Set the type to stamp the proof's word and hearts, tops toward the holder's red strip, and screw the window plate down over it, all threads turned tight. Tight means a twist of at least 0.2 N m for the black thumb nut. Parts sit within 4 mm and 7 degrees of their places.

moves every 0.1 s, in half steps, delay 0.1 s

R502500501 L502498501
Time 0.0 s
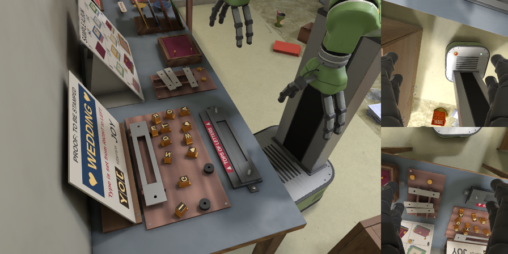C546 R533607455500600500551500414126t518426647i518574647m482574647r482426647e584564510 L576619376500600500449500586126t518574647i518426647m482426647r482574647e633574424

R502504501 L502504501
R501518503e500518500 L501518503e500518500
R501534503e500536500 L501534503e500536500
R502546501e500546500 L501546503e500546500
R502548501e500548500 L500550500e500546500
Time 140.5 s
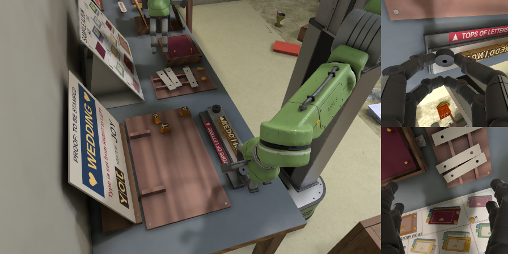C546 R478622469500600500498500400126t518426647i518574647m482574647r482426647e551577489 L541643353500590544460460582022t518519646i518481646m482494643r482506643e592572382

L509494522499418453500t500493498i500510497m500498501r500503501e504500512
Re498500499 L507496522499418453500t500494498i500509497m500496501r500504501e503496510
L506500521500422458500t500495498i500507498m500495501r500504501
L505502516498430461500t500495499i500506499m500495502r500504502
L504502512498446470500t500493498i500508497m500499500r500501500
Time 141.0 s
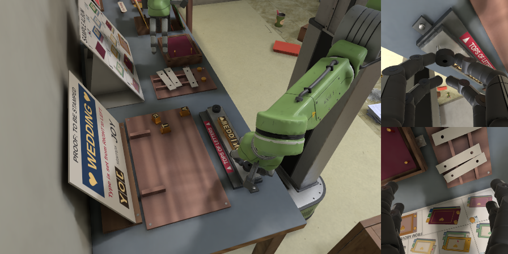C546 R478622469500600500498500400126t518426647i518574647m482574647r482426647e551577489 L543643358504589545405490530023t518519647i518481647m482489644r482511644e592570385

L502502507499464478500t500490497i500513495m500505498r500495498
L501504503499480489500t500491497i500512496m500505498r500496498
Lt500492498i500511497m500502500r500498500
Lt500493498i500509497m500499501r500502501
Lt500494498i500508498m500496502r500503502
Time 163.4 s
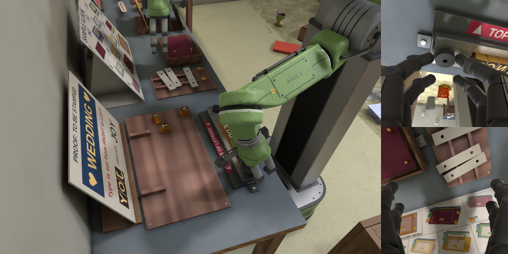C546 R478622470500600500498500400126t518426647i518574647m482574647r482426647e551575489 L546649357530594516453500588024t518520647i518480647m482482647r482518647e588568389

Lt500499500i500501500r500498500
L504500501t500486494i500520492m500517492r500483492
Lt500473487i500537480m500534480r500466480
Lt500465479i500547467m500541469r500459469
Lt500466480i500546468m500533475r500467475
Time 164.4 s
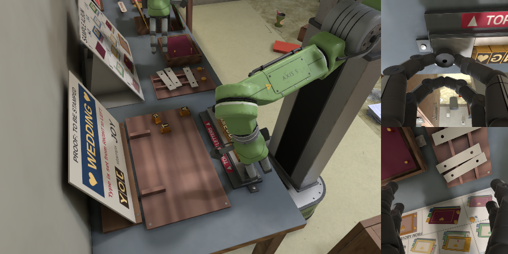C546 R478622470500600500498500400126t518426647i518574647m482574647r482426647e551575489 L546649356535594503493500600019t518517646i518482646m482496642r482505641e590572392

L501498492499584502500
L500498494500578500500
L501498496500550500500
hold
L502498501
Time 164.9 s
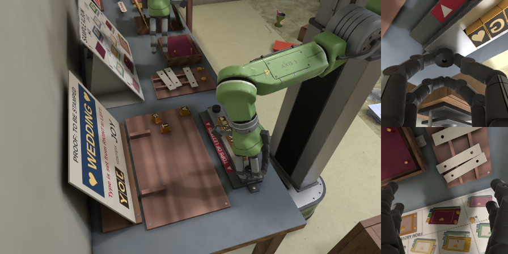C546 R478622470500600500498500400126t518426647i518574647m482574647r482426647e551575489 L546649354531594484545500589019t518517646i518482646m482496642r482505641e595576397

L502498501500500500500
L502498501500506500500
L501498498500536500500
L498498495502568501500
L497498497502582501500
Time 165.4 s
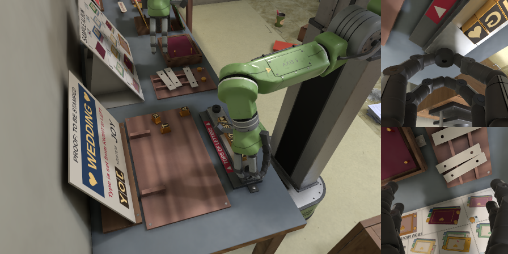C546 R478622469500600500498500400126t518426647i518574647m482574647r482426647e551575489 L545649353526594477567499574019t518517646i518482646m482496642r482505641e599578399

L497498497500584500500
L494498498500584500500
L496496499500580500500
L497496501500550500500
L501496503500518500500
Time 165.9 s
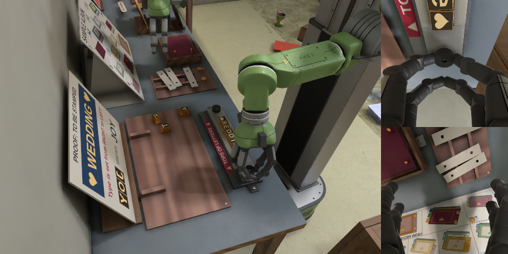C546 R478622469500600500498500400126t518426647i518574647m482574647r482426647e551575489 L543649352506594466599499515019t518517646i518482646m482496642r482505641e610582404

hold
hold
L499498502500528500500
L497498501500556500500
L497496503502566501500
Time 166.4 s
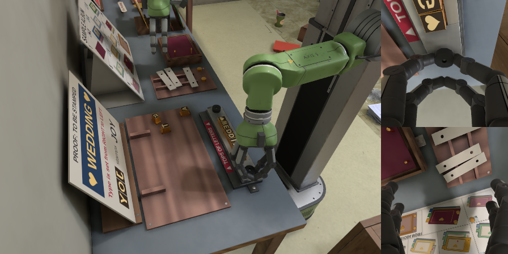C546 R478622469500600500498500400126t518426647i518574647m482574647r482426647e551575489 L542649352498594466600500494019t518517646i518482646m482496642r482505641e614582405

L497496503500562500500
L499496504500538500500
L501496503500514500500
hold
hold
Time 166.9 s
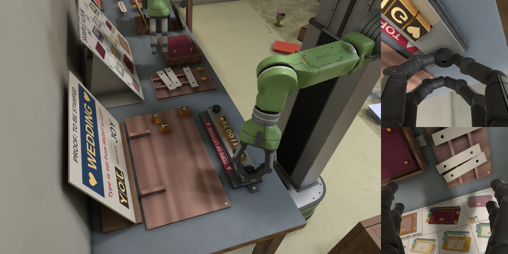C546 R478622469500600500498500400126t518426647i518574647m482574647r482426647e551575489 L541649352488594468594500465019t518517646i518482646m482496642r482505641e617583407

L501496503
L493496502 B498500502
L482496502500502500500 B494500505
L475496504502504501500 B492500508
L475496504502504501500 B491500508
L482496502 B493500506
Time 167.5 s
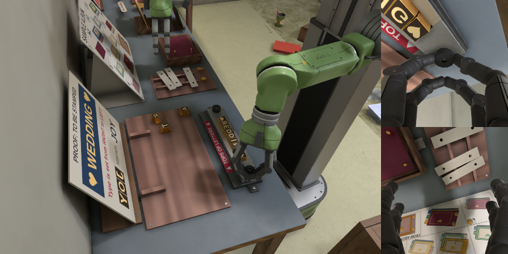C546 R481622468500600500500500400126t518426647i518574647m482574647r482426647e553575489 L541649352488594468594500465019t519517646i518482646m482496642r482505641e617583407

hold
L501498503
Lt500468481i500548467
L503496503
hold
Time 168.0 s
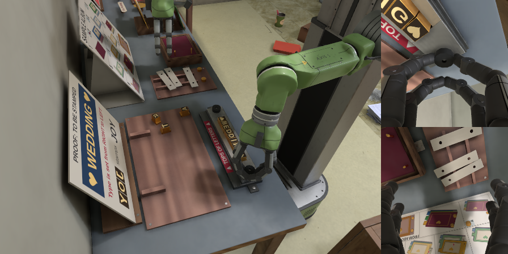C546 R481622468501600500501500400126t518426647i518574647m482574647r482426647e554575489 L541649352488594468594500465019t519517646i518482646m482496642r482505641e617584407

hold
L504498501t500482492i500528487m500519490r500482490
L502498501500498500500t500501500i500501500m500501500r500499500
L497496497502492501500i500499500m500499500r500501500
L489496490505480504500t500501500i500499500
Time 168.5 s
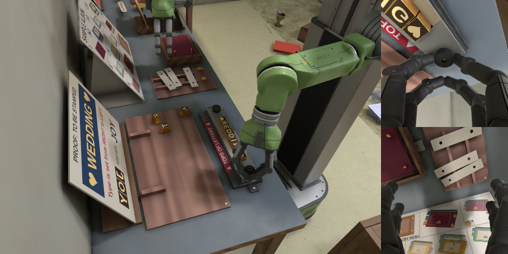C546 R482622468500600500501500400126t518426647i518574647m482574647r482426647e554575489 L541649352489594468595500467024t519520646i518480647m482494643r482507643e617584406

L474494476513460506500t500500499i500498499m500499499r500501499
L461494466519440506500t500500499i500497500m500498500r500502500
L455494459521424507500t499503499i500492500m500486502r500513502
L453496463521412505500t500502498m500483503r500516503
L465498471518408502500t500504499m500485503r500515503
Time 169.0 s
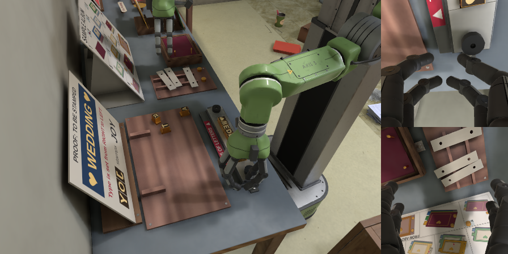C546 R482622468500600500501500400126t518426647i518574647m482574647r482426647e554575489 L532649344499598480597506526037t518527646i518474647m482483644r482517644e599580396

L479498482515408499500t500501500m500491502r500510502
L497498497512408496500m500495502
L509496505509408492500t500499501m500497501r500503501
L521496518508406490500
L528496529505406487500m500499500e491488490
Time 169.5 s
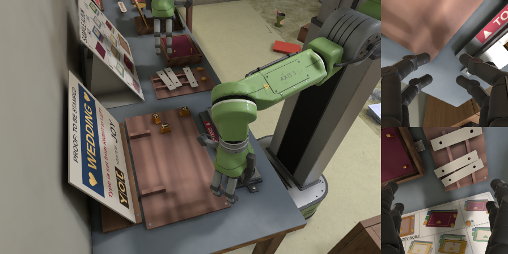C546 R482622468500600500501500400126t518426647i518574647m482574647r482426647e554575489 L532648343515599498542496590040t519528647i518472647m482473647r482527646e586572386

L540498539501408484500e502504501
L548500544498412480500e511506506
L550502545496418480500e514504509
L545504543496430480500e512506508
L533504532497450484500e507506504
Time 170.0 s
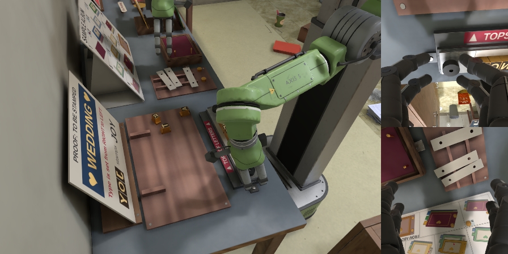C546 R482622468500600500501500400126t518426647i518574647m482574647r482426647e554575489 L543649355527595513466497594040t519528647i518472647m482473647r482527646e590574389

L521502520498470489500
L510500508500486494500
L503500503501496498500
hold
hold
